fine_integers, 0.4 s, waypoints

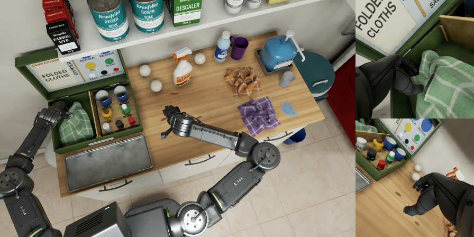R 474 -246 1082, 4 1 -100, 99 15 4, 53, tips 13 7 105, 18 72 106, 3 72 105, -11 73 102, -24 74 92. L 706 230 946, 0 0 -100, -100 -1 0, 35, tips 13 -16 104, 18 -63 106, 3 -63 105, -11 -63 102, -23 -63 91. Base. Camera 97 -165 2077, 35 -11 -93, -28 -96 1
47380,-24576,108169,20392,23614,495,5254,1254,698,10457,1772,7207,10560,319,7216,10503,-1072,7254,10197,-2359,7419,9173,70566,23038,94599,-22346,22051,71,3467,1260,-1555,10420,1765,-6291,10552,347,-6273,10521,-1077,-6325,10183,-2339,-6323,9137,0,0,0

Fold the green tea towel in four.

47382,-24558,108169,20361,23540,544,5284,1267,667,10457,1768,7225,10560,322,7233,10505,-1068,7272,10198,-2347,7417,9174,70523,22770,94459,-22312,22067,95,2100,1266,-2171,10424,1765,-5301,10556,349,-5456,10524,-1077,-5686,10183,-2349,-5435,9142,-5,-26,0
